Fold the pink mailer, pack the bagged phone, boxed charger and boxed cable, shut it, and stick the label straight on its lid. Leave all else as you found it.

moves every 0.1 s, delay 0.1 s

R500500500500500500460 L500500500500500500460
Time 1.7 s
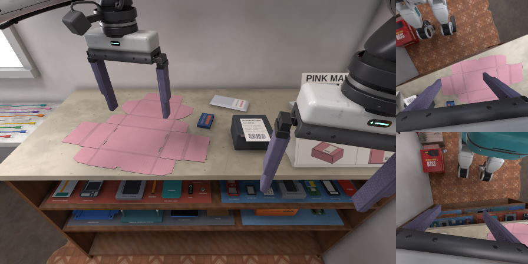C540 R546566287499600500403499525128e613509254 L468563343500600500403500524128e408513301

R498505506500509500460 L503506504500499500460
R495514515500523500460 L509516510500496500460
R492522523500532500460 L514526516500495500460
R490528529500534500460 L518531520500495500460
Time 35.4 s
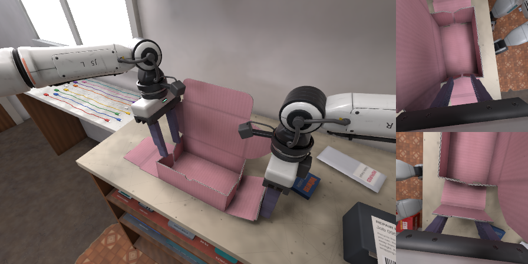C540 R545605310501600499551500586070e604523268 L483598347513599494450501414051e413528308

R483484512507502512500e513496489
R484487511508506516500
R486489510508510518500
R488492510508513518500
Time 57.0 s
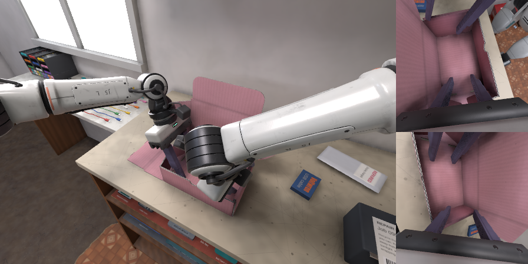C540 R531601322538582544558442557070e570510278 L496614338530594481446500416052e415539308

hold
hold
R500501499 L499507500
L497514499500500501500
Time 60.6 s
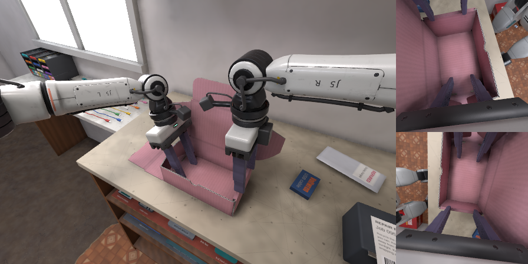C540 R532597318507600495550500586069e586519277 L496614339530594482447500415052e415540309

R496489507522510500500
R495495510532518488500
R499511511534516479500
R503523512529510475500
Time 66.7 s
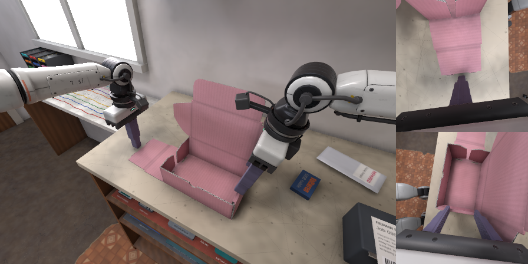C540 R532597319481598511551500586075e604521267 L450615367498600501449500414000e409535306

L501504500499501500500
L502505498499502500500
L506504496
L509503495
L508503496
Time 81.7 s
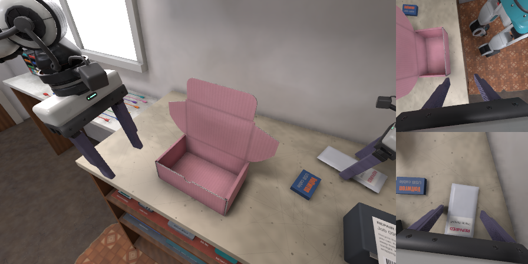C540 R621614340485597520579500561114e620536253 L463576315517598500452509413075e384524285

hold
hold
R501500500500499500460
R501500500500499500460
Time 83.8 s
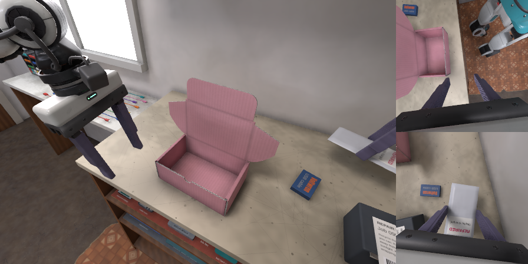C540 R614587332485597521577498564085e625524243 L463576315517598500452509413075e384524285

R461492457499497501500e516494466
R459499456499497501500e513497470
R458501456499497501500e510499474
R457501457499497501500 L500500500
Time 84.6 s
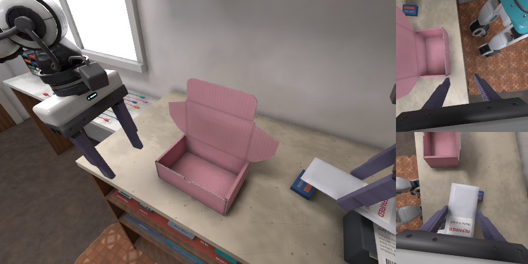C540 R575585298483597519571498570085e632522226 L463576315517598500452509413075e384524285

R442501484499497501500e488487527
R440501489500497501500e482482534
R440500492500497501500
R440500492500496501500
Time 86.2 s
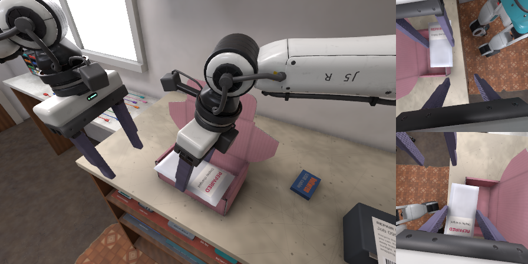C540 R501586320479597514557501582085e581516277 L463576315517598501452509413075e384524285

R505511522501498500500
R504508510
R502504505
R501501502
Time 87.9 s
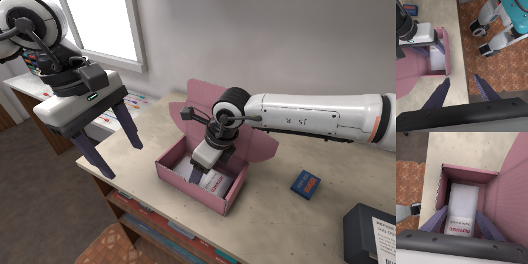C540 R505613331479597514556500583085e580531280 L463576315517598500452509413075e384524285

R500504500500500500508
hold
hold
hold
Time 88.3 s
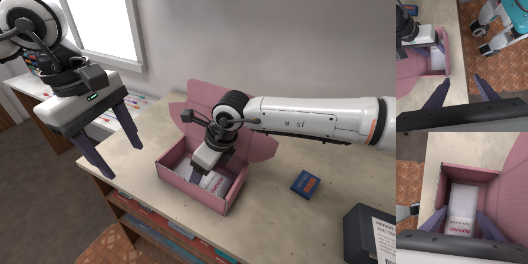C540 R505614331479597514556500583095e579532280 L463577315517598500452509413075e384524285

hold
hold
hold
R500485500
R500468500
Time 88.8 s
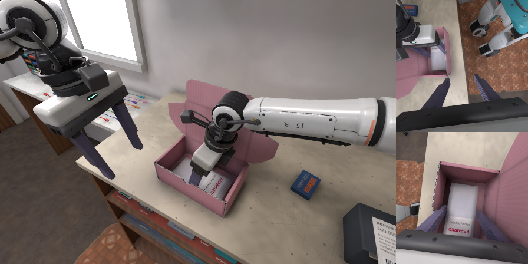C540 R505613331479597514556500583093e580531280 L463577315517598500452509413075e384524285

R500455500
R499452498
R495458492
R494469485500501500490e500478495
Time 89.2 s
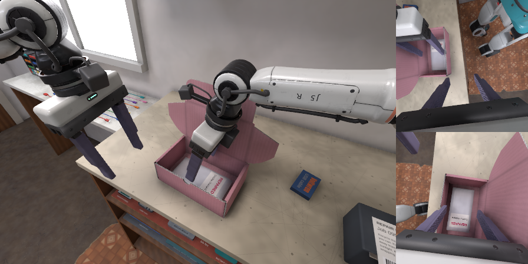C540 R504594330479597515556500583093e581521278 L463576315517598500452509413075e384524285

R505484479499505499500
R520496473499508498500
R534502467499510498500
R542503463498511498500
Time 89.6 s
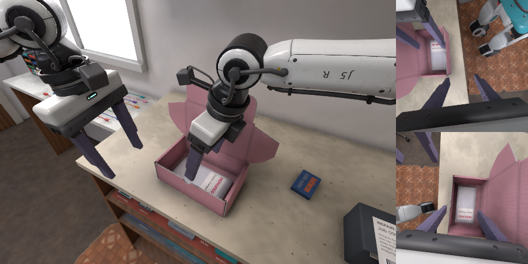C540 R509588319482597516563499577083e590514273 L463576315518598500452509413075e384524285

R549502468497511498500
R554502475497511498500
R558502483497511498500
R560502490497510498500e538501467
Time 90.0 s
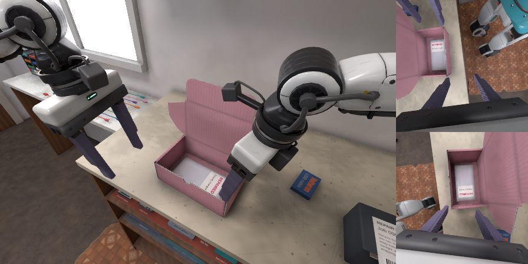C540 R531589306487598516576499565083e608513260 L463576315518598500452509413075e384524285

R561502494497510498500e535503465
R561502495498511498500e531506465
R560502495498511498500e528508465
R560501496497511498500e524508466
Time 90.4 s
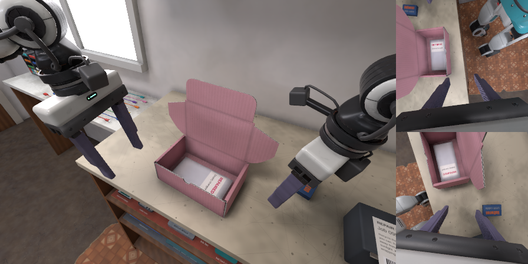C540 R557589303491598515585500552083e623515244 L463576315518598500452509413075e384524285

R560502495497511498500e521509466
R560502495498511498500e518510467
R560502495498511498500e515510469
R560501495498511499500e511509472
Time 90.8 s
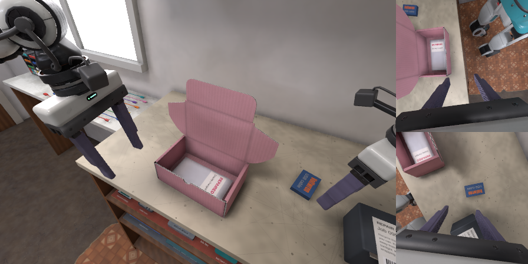C540 R584590301495599513593500537083e631520229 L463576315518598500452509413075e384524285

R559501495497511499500
R559501495497511498500
R559502495498510498500
R559502495498510499500
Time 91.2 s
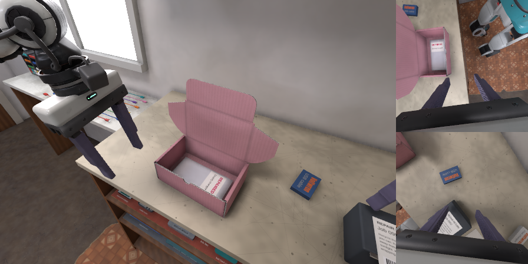C540 R610591298498599510598500522083e634524219 L463576315517598500452509413075e384524285

R560501495498511499500
R559501495498511499500e501500495
R559501495497511499500
R559501496498511498500
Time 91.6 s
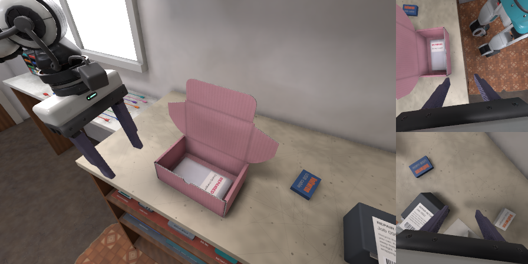C540 R636591295499600507600501505083e635525216 L463576315517598501452509413075e384524285

R559502495498511498500
R559502495498511499500
R557503496497510499500
R554504497498510499500
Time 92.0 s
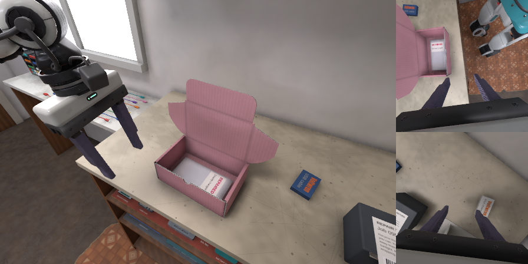C540 R663592292500600503599501489083e634526223 L463576315517598501452509413075e384524285

R539508498499509499500
R521512499499507499500
R509509501499505499500
R504505502
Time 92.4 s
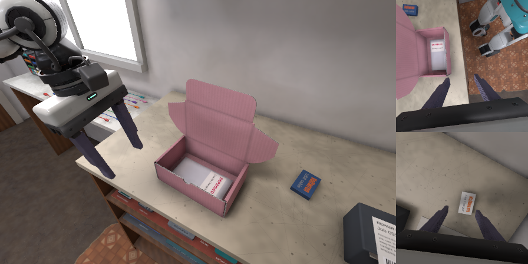C540 R677596291499600500597501476083e632528231 L463576315517598501452509413075e384524285

hold
R501500501500500499500
hold
R500500500
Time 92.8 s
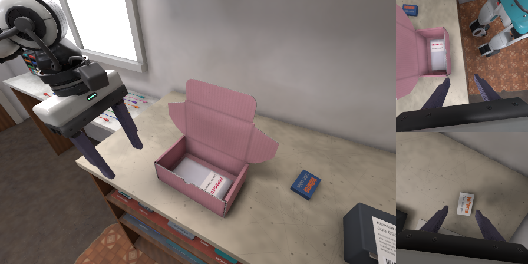C540 R678597291500600500597500475083e631528232 L463576315517598500452509413075e384524285

hold
hold
Re499494502
Re498490502
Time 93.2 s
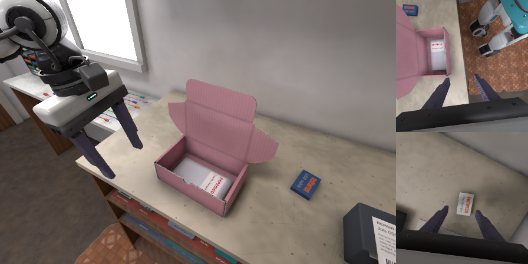C540 R678597291501600500597500475083e631527232 L463576315517598500452509413075e384524285

Re498490503
hold
Re497490503
hold
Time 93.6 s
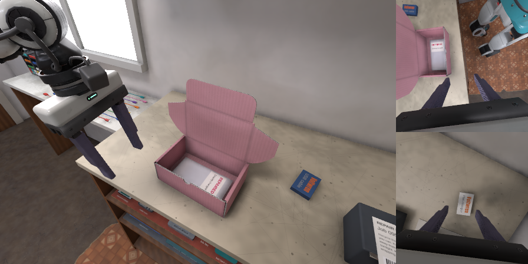C540 R678597291500600500597500475083e630523233 L463576315517598500452509413075e384524285

Re497491504
hold
R500499500
hold
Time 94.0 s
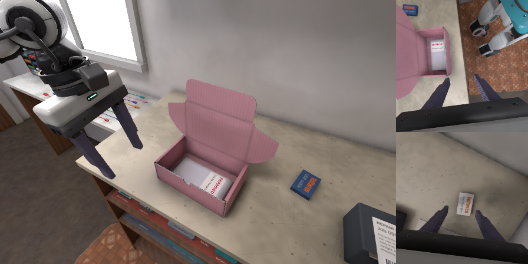C540 R678597291501600500597500475083e629521234 L463576315517598500452509413075e384524285

hold
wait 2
R500501500 L500498500
Re499495503 L500494500e500494500
Re499491503 L500489500e500488500
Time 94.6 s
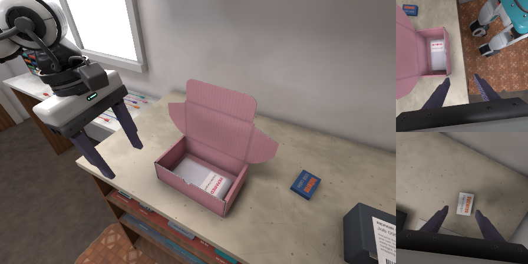C540 R678597291500600500597500475083e629520234 L463576315517598500452509413075e384523285

R500500500e501490502 L500486500e500485501
Re501491501 L500484500e500484501
Re501491502 L500483500e500483500
Re501491502 L500483500e500483500
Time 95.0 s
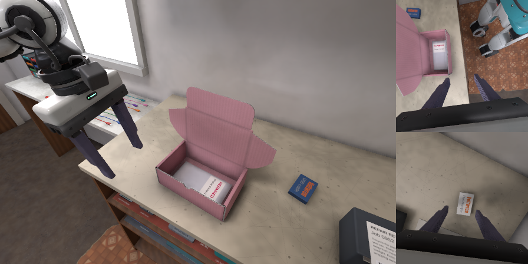C540 R678604291501600500597500475083e629523235 L463576315517598500452509413075e384522285

R500499500e501491502 L500485500e500484501
Re500493502 L500489500e500488501
Re500495501 L500493500e500492500
hold
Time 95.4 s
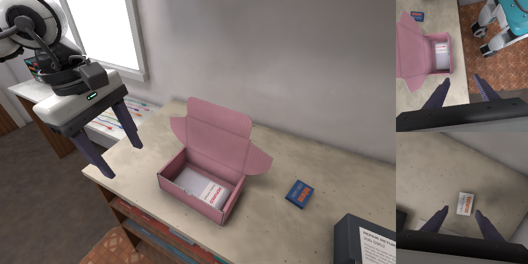C540 R678610291500600500597500475083e630525235 L463576315517598500452509413075e384523285

L500499500
hold
hold
hold
R505515502
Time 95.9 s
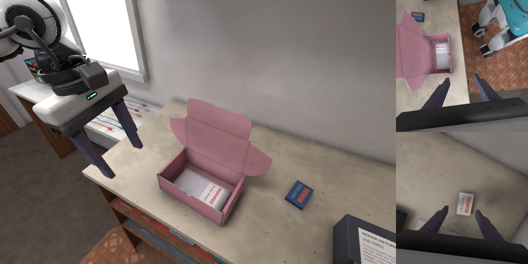C540 R678610291501600500597499475083e630526235 L463576315517598500452509413075e384523285

R510532503500501501500e495534519
R508540502e493540518 Le500500500
R504539499499501500500e492534512
R501524500
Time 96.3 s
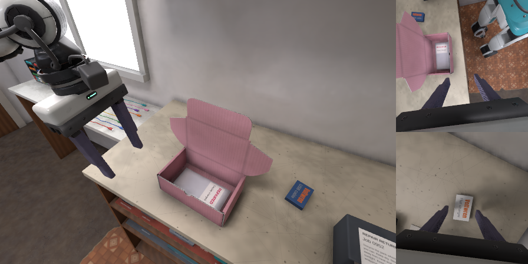C540 R680624291499600500597501474083e627541243 L463576315517598500452509413075e384523285

R501510500
R501502501
hold
hold
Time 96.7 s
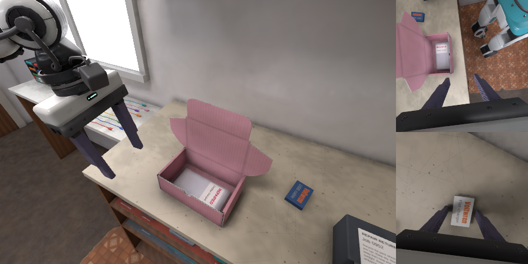C540 R681629291500600499596500474083e626544244 L463576315517598500452509413075e384523285

R500500500500500500460
R500500500500500500460
R500500500500500500460
hold
R500500500500500500479
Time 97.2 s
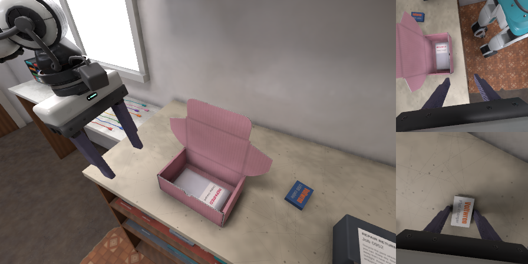C540 R681629291500600499596500474055e626543244 L463576315517598500452509413075e384523285

hold
hold
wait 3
R500483500
R500465500
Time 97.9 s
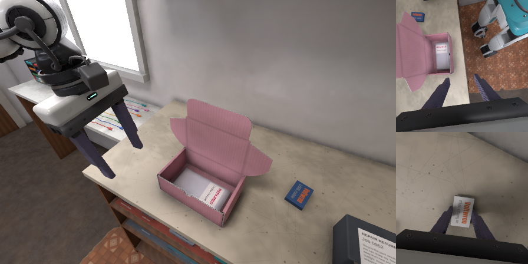C540 R681626291500600499597500474055e626541243 L463576315517598500452509413075e384523285

R500450499
R497443500500499500500
R488442500500492500500e508470479
R477448500500484500500
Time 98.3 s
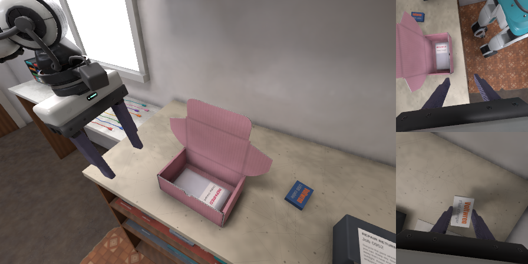C540 R679602292500600500598500479055e630527235 L463576315517598500452509413075e384523285

R464464501500479501500
R452480502499477501500
R445492503499475501500
R441497503499474501500
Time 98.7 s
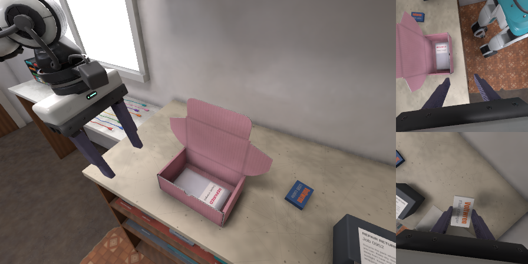C540 R659591293501600500599499514055e633521223 L463576315517598500452509413075e384523285

R439500502500474502500
R438501502500474502500
R438501503499474501500e499495501
R438501503499474501500e497492508
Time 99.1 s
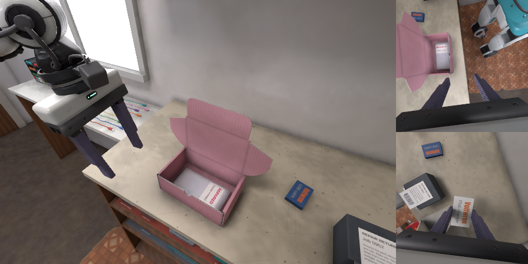C540 R633591294501600500586499551055e633521219 L463576315517598500452509413075e384523285

R438501503499474502500e496493512
R438502503499474502500e495494515
R438502503500474501500e493492519
R438501503500474501500e490491524
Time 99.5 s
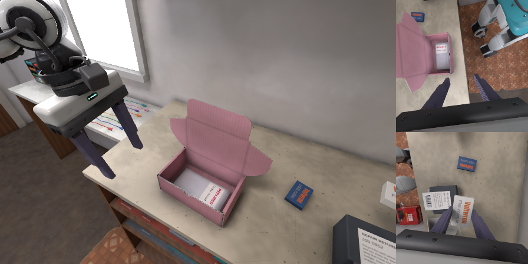C540 R606592296501600500560499580055e631517226 L463576315517598500452509413075e384523285

R438500502499474502500e487490528
R438500503499474502500
R439501503500475501500
R439501503500475501500
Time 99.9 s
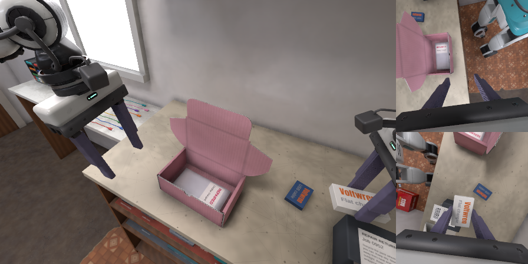C540 R579592297501600500524500597055e624513239 L463576315517598500452509413075e384523285

R439500503500474501500e474491536
R439500503500474501500e469492537
R439500503500474501500e466494536
R440500503500474501500e462496535
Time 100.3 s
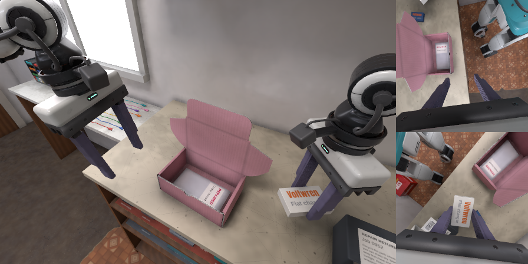C540 R552592299501600500484501599055e611509256 L463576315517598500452509413075e384523285

R440500508500475501500e459499534
R441500514500475501500e456502532
R446500523500474501500
R452501533500474501500
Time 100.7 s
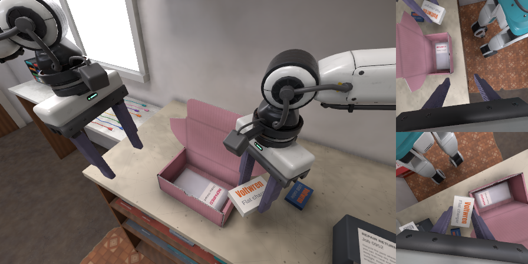C540 R527592305500600499447501585055e591510271 L463576315517598501452509413075e384523285

R459510537501475501500
R467521535501475501500
R481526524501481500500
R494524510501488500500
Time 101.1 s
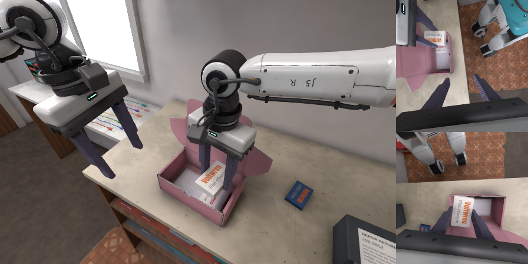C540 R512599319500600498421501561055e574520280 L463576315517598500452509413075e384523285

R501516503502494501500
R502509501501498501500
R502503500500499500500
R501501500
